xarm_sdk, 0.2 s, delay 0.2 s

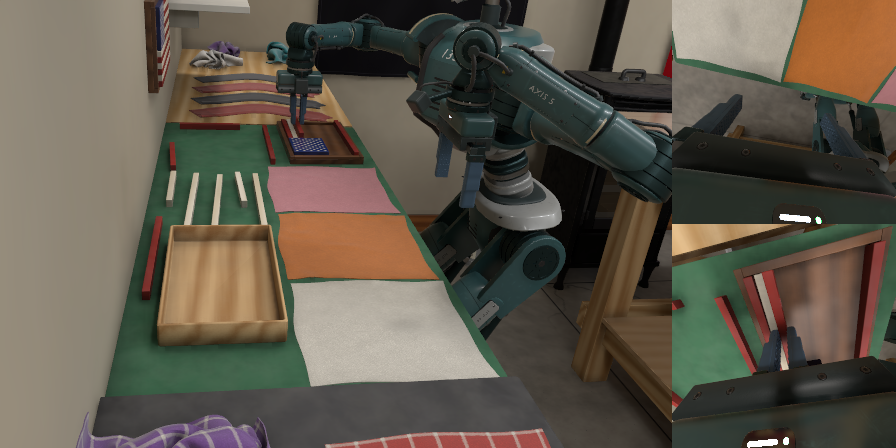R 374 -308 52, 0 -1 -100, -100 -3 0, 11. L 219 420 172, 0 0 -100, 0 -100 0, 110. Base. Camera 582 1309 535, -18 -88 -43, -98 17 8
right.set_servo_cartesian([373.9, -308.1, 51.7, 179.8, -0.4, -88.1])
right.set_gripper_position(83)
left.set_servo_cartesian([219.0, 420.3, 172.4, 179.8, -0.2, 0.0])
left.set_gripper_position(850)
base.move(0.0, 0.0, 0.0)

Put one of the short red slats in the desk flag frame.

right.set_servo_cartesian([375.6, -307.9, 43.3, 179.8, -0.4, -88.1])
right.set_gripper_position(64)
